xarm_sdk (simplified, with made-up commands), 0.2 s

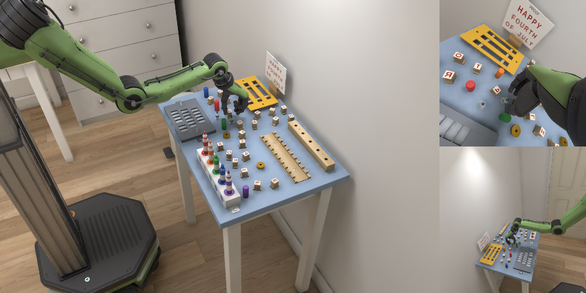R 616 -163 57, -21 1 -98, 98 -3 -21, 29, tips 15 25 124, 24 69 125, 6 69 125, -10 41 66. Base. Camera 112 -1147 927, 30 66 -69, 89 -45 -4
arm.set_servo_cartesian([615.6, -163.1, 57.3, -168.0, -0.1, 87.9])
arm.set_gripper_position(260)
arm.move_thumb(14.8, 24.6, 123.9)
arm.move_index(23.8, 69.0, 125.1)
arm.move_middle(6.2, 69.0, 125.4)
arm.move_ring(-9.9, 40.5, 65.9)
base.move(0.0, 0.0, 0.0)

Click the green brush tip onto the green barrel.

arm.set_servo_cartesian([615.7, -163.2, 49.2, -168.0, -0.1, 88.0])
arm.set_gripper_position(193)
arm.move_thumb(14.8, 28.6, 123.9)
arm.move_index(23.8, 65.0, 125.1)
arm.move_middle(6.2, 64.0, 125.4)
arm.move_ring(-9.9, 40.5, 66.0)
